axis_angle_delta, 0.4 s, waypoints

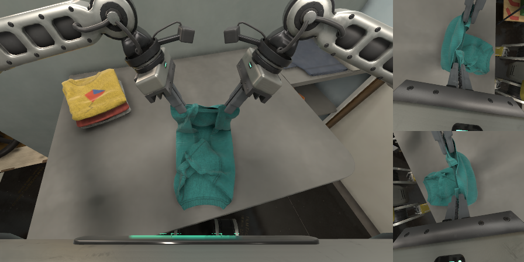R 381 -81 948, -10 42 -90, 99 0 -11, 4. L 381 38 949, -10 -42 -90, -99 -1 11, 4. Base. Head 0 56. Camera 111 0 1245, 56 0 -83, 0 -100 0

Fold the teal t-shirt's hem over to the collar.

right position: -5.9 -0.1 -0.6; rotation: 0.01 1.00 -0.04 1.5; gripper: 0.0
left position: -5.9 0.0 -0.7; rotation: -0.23 0.95 -0.22 1.5; gripper: 0.0
head: 0.0 -0.1
